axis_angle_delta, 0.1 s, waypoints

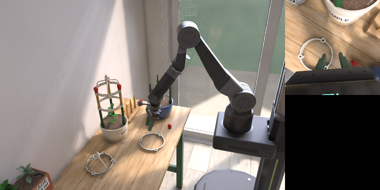R 538 93 67, 25 17 -95, 57 -82 0, 42. Base. Camera 110 1185 988, 33 -79 -52, -94 -34 -7

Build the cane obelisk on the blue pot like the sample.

position: 0.0 0.1 -0.7; rotation: 0.06 -0.23 0.97 0.1
base: 0.1 0.0 0.0
